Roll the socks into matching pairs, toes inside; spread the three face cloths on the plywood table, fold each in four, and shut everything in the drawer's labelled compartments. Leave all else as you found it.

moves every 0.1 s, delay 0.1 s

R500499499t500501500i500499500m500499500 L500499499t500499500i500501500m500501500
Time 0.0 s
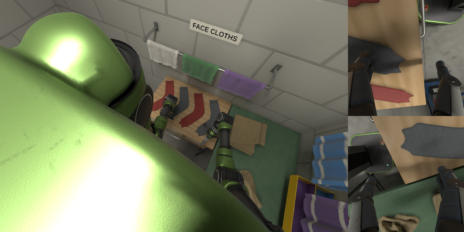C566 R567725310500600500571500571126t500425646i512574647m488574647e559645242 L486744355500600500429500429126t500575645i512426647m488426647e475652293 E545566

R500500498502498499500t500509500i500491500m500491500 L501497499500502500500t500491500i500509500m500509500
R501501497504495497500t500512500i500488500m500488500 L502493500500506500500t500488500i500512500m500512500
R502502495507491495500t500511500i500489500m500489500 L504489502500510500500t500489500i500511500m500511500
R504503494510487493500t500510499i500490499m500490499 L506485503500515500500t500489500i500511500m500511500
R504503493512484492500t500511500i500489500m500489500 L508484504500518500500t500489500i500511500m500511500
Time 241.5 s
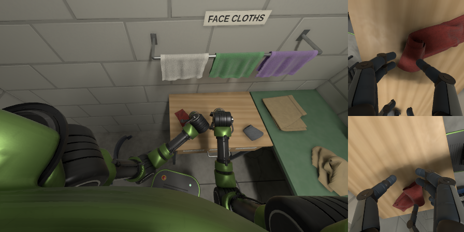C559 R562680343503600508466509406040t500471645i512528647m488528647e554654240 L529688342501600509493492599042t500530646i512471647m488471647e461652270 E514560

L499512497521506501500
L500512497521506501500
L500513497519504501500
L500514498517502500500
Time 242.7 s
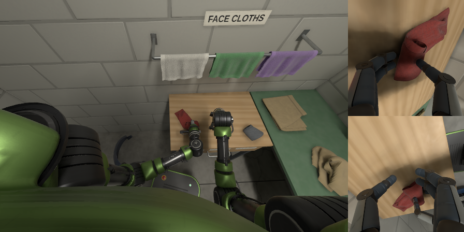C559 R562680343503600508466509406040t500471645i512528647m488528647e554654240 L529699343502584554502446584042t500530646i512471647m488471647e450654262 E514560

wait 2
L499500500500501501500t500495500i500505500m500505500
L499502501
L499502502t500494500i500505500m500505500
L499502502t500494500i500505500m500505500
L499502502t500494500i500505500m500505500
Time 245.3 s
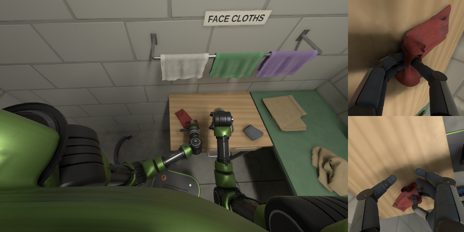C559 R562680343503600508466509406040t500471645i512528647m488528647e554654240 L529701346502584554503446584008t500517647i512491647m488493648e451654262 E514560

Lm500522488
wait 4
L499498500497498500500
L499495501492497500500
L499491503487495500500
L498489504483494499500
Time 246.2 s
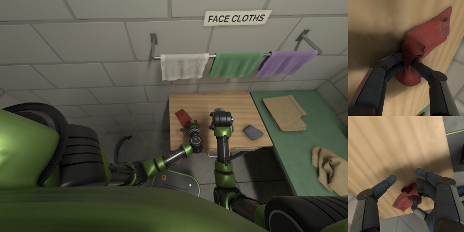C559 R562680343503600508466509406040t500471645i512528647m488528647e554654240 L529701346500587550501450587006t500516646i512492647m488493647e452654263 E514560

L498488505481493499500
L497489505480493498500
L498489506480492498500
L497490507480492497500
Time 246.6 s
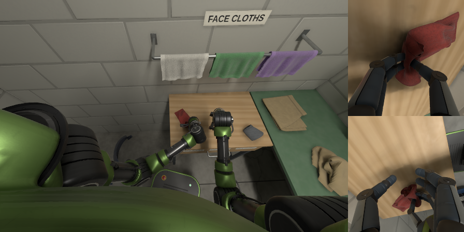C559 R562680343503600508466509406040t500471645i512528647m488528647e554654240 L528698348499595530493470595006t500515646i512492647m488493647e457653266 E514560

L497490507480491497500
L496491508480491497500
L496492508481491497500
L495493509481491496500
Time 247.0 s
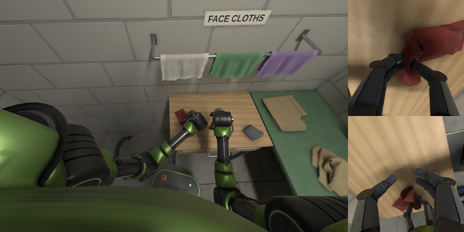C559 R562680343503600508466509406040t500471645i512528647m488528647e554654240 L527695350500600507483493598005t500514645i512491647m488492647e463652273 E514560

L495494509481491496500
L494496509481491496500t500472485
L494497509481490495500
L494497509482489494500
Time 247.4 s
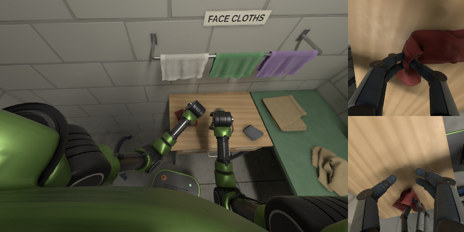C559 R562680343503600508466509406040t500471645i512528647m488528647e554654240 L526693352505599485473515595005t500514645i512491647m488492648e468649281 E514560

L494498509482489493500
L494498509483489492500
L493499510483489492500
L493499510483489492500
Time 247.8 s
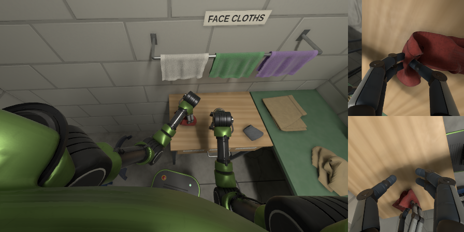C559 R562680343503600508466509406040t500471645i512528647m488528647e554654239 L524693355514594469465534587005t500513645i512491648m488492648e470646289 E514560

L493499510483489492500
L493499510483489492500
L492501511483489491500
L491501512484489490500
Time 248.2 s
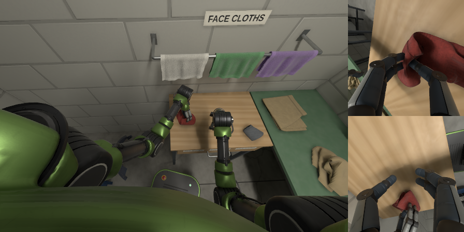C559 R562680343503600508466509406040t500471645i512528647m488528647e554654239 L522693358529583452458556571005t500513644i512491648m488492648e470643297 E514560

L490503513485488489500
L489504513486488489500
L490506513486488489500
L490507512487488490500
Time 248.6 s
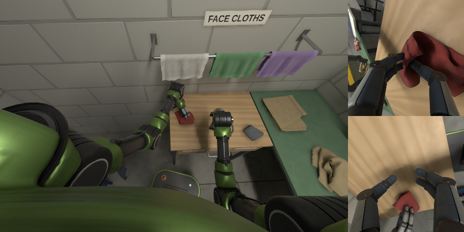C559 R562680342503600508466509406040t500471645i512528647m488528647e554654239 L520694362544570444458571556004t500513644i512490648m488492648e467640304 E514560

L491507510488489491500
L492506507491492492500
L494505505494494494500
L496504503496496495500
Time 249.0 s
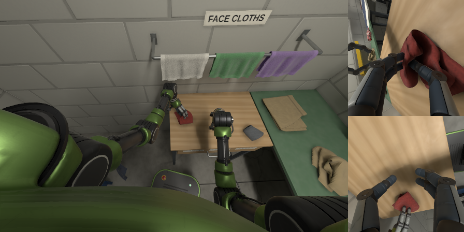C559 R562680342503600508466509406040t500471645i512528647m488528647e554654239 L517696366558556441460583540004t500512644i512490648m488492648e464637310 E514560

hold
L499501500
hold
hold
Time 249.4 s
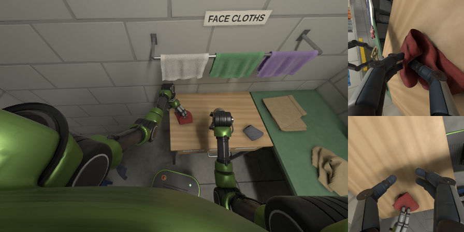C559 R562680342503600508466509406040t500471645i512528647m488528647e555654239 L517697367562552441463586536004t500512644i512490648m488491648e463637312 E514560

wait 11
L501499495
L503499491
L506499485
L507500480
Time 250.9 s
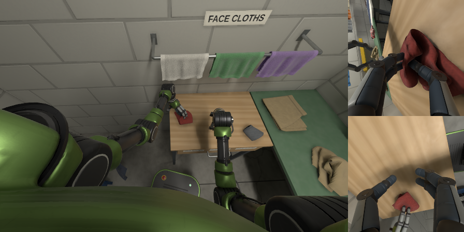C559 R562680342503600508466509406040t500471645i512528647m488528647e554654239 L517697366562552441463585536004t500512644i512490648m488491648e463637311 E514560

L508499478
L509500477
L509499479
L508499480
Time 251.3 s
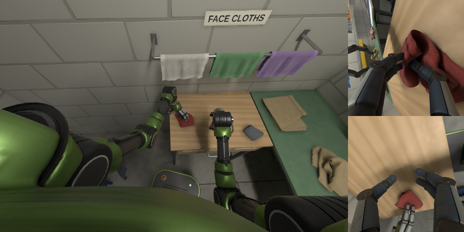C559 R562680342503600508466509406040t500471645i512528647m488528647e554654239 L520697359562552441463585536004t500512644i512490648m488491648e463641305 E514560

L506499483
L504499487
L502500492
hold
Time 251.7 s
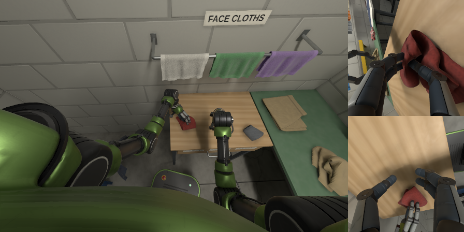C559 R562680343503600508466509406040t500471645i512528647m488528647e554654239 L522697354562552441463585536004t500512644i512490648m488491648e463644300 E514560

hold
L500499499
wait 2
L500498498t500475487i500524487
L501497498t500483493i500515492m500514492
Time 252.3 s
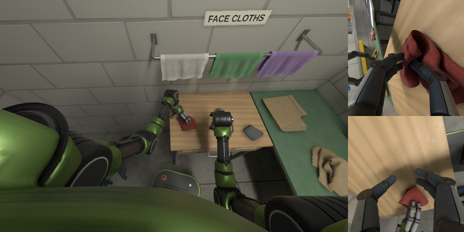C559 R562680343503600508466509406040t500471645i512528647m488528647e554654239 L522697353562552441463586536004t500512644i512490648m488491648e463644299 E514560

L501496498t500499499i500500497m500499497
L501496499t500508501i500490498m500489498
L500495499t500510502i500490499m500489499
L500495499t500510502i500490500m500490500
